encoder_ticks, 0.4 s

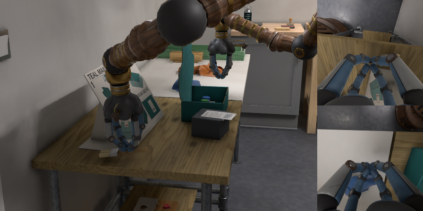R joints 42 32 -40 87 22 -111 -69, 699 -403 96, 0 0 -100, 33 94 0, 6, tips 0 -14 178, 12 -1 178, 1 12 178, -11 -2 178. L joints 79 74 -114 103 74 -69 -75, 547 455 54, -3 -10 -99, 25 96 -10, 13, tips 0 17 176, 15 3 177, -2 -16 176, -14 -2 176. Torso joints 452. Base. Camera -350 1472 600, 58 -76 -29, -80 -60 -2
2527,2416,1593,3033,2297,786,1260,6,0,-14,178,12,-1,178,1,12,178,-11,-2,178,2941,2889,745,3214,2888,1260,1191,13,0,17,176,15,3,177,-2,-16,176,-14,-2,176,452,0,0,2048

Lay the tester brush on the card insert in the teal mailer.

2526,2417,1593,3030,2297,787,1260,0,0,-12,177,9,-1,177,2,9,176,-9,-2,177,2951,2861,752,3376,2805,1203,1515,0,0,12,173,6,0,171,0,-7,171,-5,0,171,452,0,0,2048
